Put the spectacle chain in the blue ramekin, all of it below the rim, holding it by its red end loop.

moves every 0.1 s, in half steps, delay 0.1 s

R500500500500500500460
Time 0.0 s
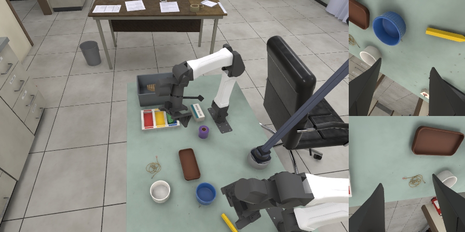C549 R508688404491591460555471422075 L553688315454587518530535411075

R497500497499496502460
R493500494499490504460
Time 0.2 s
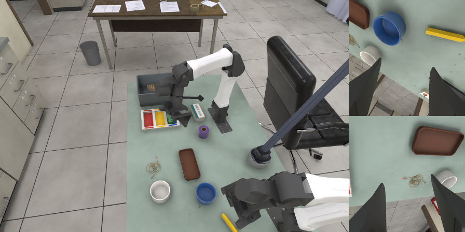C549 R508688404491591460555471422060 L553688315454587518530535411075

R482500489500478506481
R472502482501464511500
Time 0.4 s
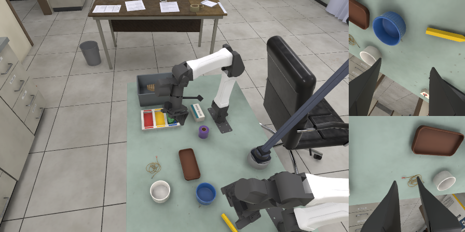C549 R507688403491591459559472424030 L553688315454587518530535411075

R462506473501452517500
R453512466501442519500
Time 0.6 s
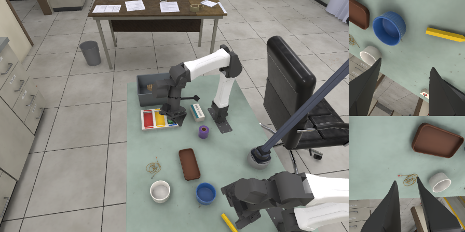C549 R504689401493591459569475432030 L553688315454587518530535411075

R446520464500436521500
R442528463500434521500
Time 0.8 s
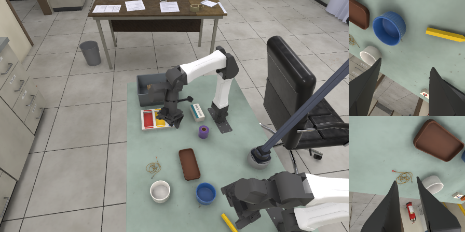C549 R500690398495591458583480447030 L553688315454587518530535411075

R441542458500434521500
R440556456500434521500
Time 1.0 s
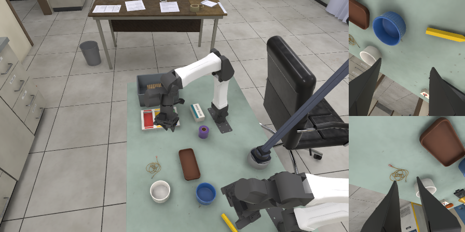C549 R494693395498590457593486466030 L553688315454587518530535411075

R444570457501442519500
R453576462500452515500
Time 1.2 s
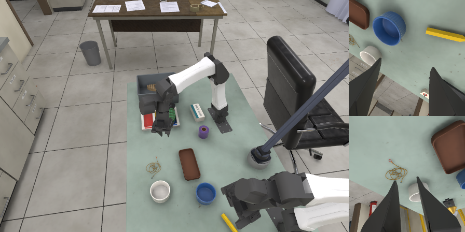C549 R488699390501590457599493487030 L553688315454587518530535411075

R466576467499466510500
R476568475500478508500
